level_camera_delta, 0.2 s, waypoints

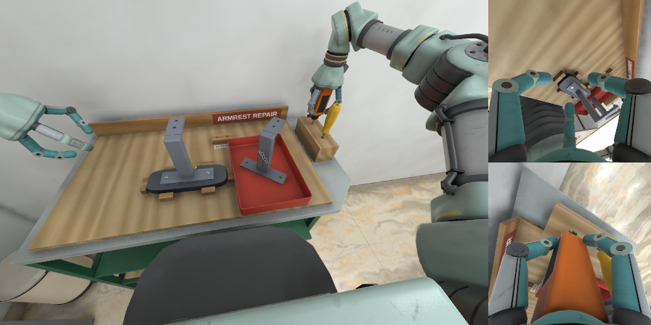R 263 329 554, 0 100 1, 18 1 -98, 42, tips 0 -28 146, 29 15 146, -23 13 146. L -405 289 320, 39 88 26, -4 -27 96, 62, tips 0 39 141, 33 -20 141, -34 -20 141. Base. Head -8 48. Camera 1316, 0 75 67, 100 0 0

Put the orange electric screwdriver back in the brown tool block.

R500501500499498501516t500490500i507505500m489506500 L500500500500500499499t500499500i500500500m500500500 B500500500 E499499
